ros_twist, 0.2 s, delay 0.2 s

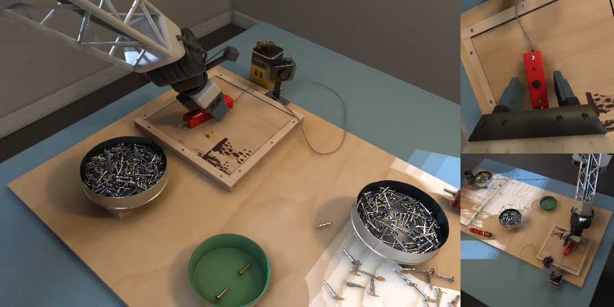R 1113 252 44, 52 -8 -85, -15 -99 0, 56. Camera 571 -215 601, 57 42 -70, 64 -77 6

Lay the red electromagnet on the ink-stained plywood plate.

twist: {linear: {x: -0.022, y: 0.004, z: 0.104}, angular: {x: 0.00, y: 0.00, z: 0.00}}
gripper: {position: 0.056}
